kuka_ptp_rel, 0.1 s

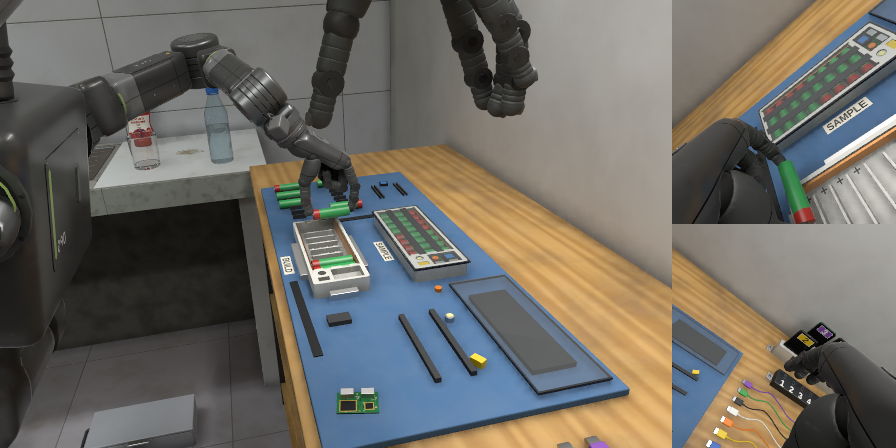R joints 150 66 -92 102 -83 97 -144, 445 -339 339, 0 0 -100, 100 0 0, 96, tips 15 -12 123, 21 106 124, 4 106 125, -13 107 122, -28 104 102. L joints 116 50 -103 127 61 -76 82, 481 160 65, 0 0 -100, -100 0 0, 41, tips 15 -8 125, 15 -83 125, 6 -45 63, -10 -42 56, -22 -42 51. Torso joints 168. Base. Camera 330 -665 407, 17 90 -41, 98 -21 -5

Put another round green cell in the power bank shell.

L: PTP_REL {A1 -0.18, A2 -4.09, A3 0.55, A4 -0.19, A5 0.18, A6 -1.82, A7 3.44}
L: GRIP(25.7)
